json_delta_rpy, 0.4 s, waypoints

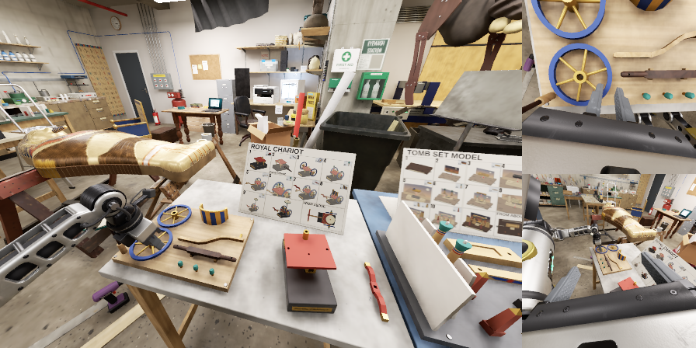R 230 -147 449, 39 88 -29, 90 -29 33, 110. L 413 395 57, 27 -7 -96, -26 -97 0, 22. Base. Camera 129 18 489, 86 17 -49, 20 -98 0

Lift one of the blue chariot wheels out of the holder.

{"left": {"position": {"x": 10.2, "y": -3.3, "z": -40.6}, "rotation": {"roll": -0.2, "pitch": 0.0, "yaw": 0.0}}}
